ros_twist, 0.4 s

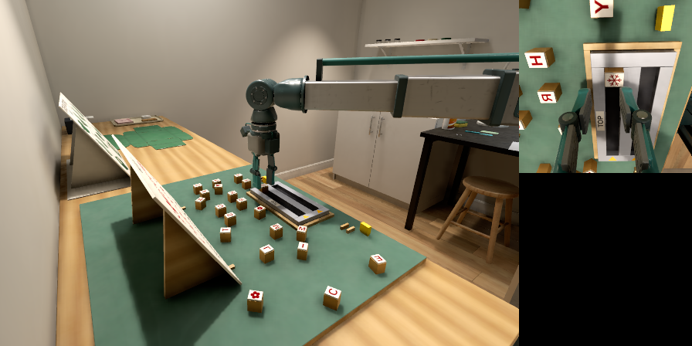R 516 -607 68, 0 0 -100, -100 -2 0, 32. Base. Camera 899 -44 370, -51 -77 -38, -83 55 -1

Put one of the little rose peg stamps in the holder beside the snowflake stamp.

twist: {linear: {x: 0.116, y: 0.150, z: -0.015}, angular: {x: 0.00, y: 0.00, z: 0.28}}
gripper: {position: 0.032}
cmd_vel: {linear: {x: 0.000, y: 0.000}, angular: {z: 0.000}}
